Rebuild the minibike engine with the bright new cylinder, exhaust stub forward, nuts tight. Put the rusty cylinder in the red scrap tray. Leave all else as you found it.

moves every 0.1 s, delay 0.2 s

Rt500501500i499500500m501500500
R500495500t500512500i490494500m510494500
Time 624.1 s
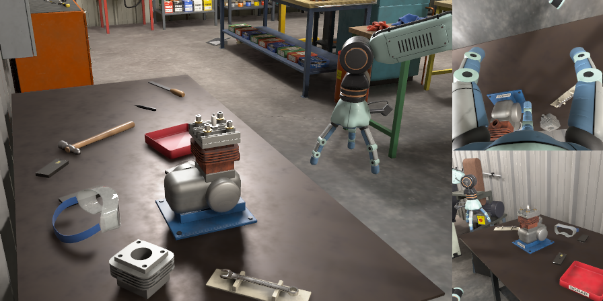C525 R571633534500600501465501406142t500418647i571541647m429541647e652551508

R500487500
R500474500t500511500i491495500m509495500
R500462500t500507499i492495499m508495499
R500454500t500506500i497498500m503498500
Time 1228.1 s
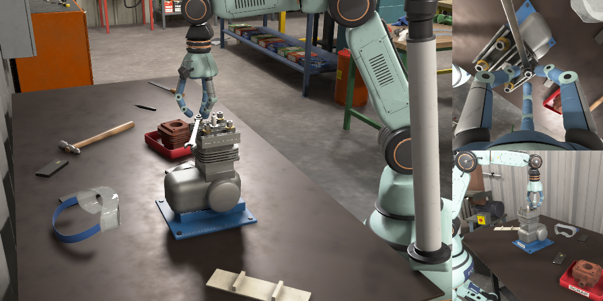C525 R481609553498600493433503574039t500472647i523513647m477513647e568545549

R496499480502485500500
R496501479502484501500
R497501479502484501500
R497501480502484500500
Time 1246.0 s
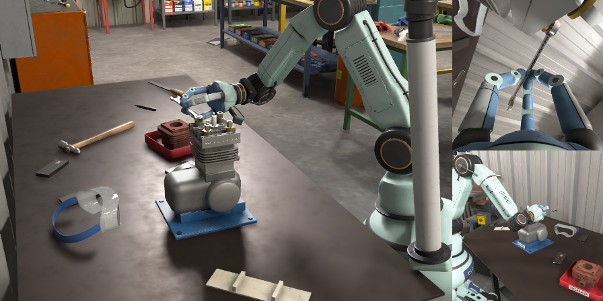C525 R472613572419500442500400500001t500488646i506503646m495504645e567550569

R501500500493500496500
hold
R501499500498500499500
hold
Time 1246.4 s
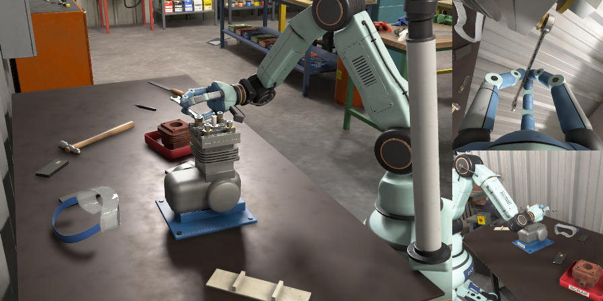C525 R472614572419499442495400508001t500488646i506503646m495504645e566550569

hold
hold
R500501499
hold
R501501500
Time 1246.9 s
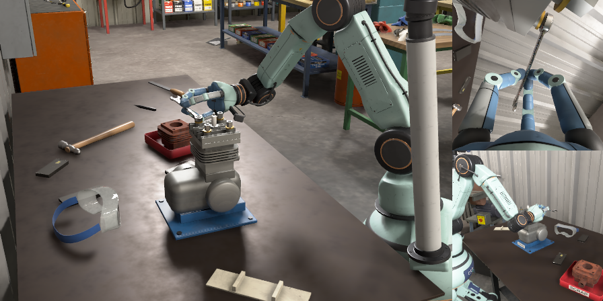C525 R472614572419499442495401509001t500488646i506503646m495504645e566550569

R501501500
R501501500
R502500500
R501500500
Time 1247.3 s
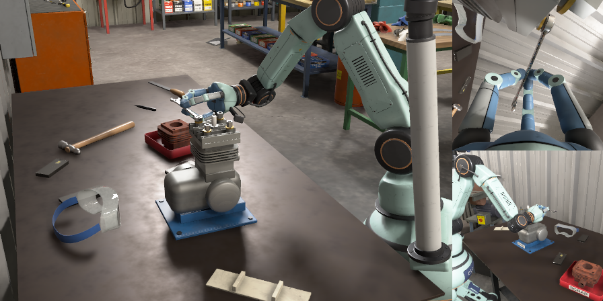C525 R472614572419499442495401509001t500488646i506503646m495504645e566550569

R499499500
R499499499
R499499499
R500498499
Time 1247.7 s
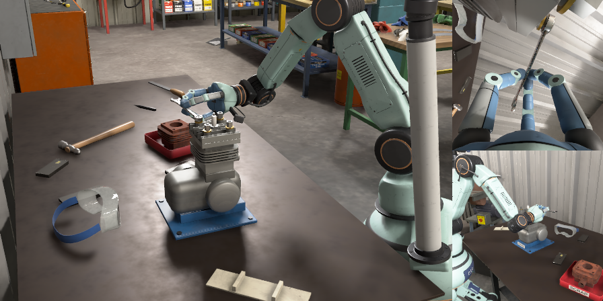C525 R472614572419499442495401509001t500488646i506503646m495504645e566551569

R501498500
hold
R501499500
hold
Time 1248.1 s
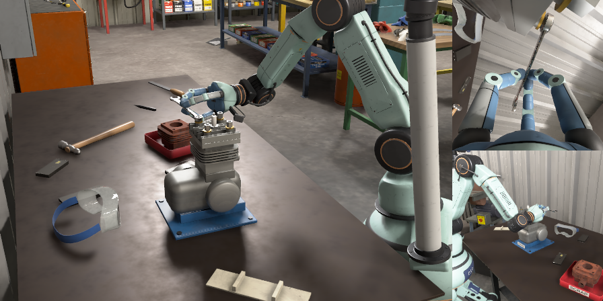C525 R472614572419499442495401509001t500488646i506503646m495504645e566550569

hold
hold
R501501500498500499500
R501502499495500497500
R501503499494500496500
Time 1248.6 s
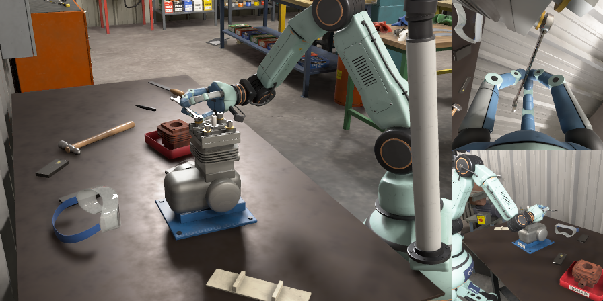C525 R472614572419499442494401510001t500488646i506503646m495504645e566550569

R501503499495500497500
R500503499496500498500
hold
hold
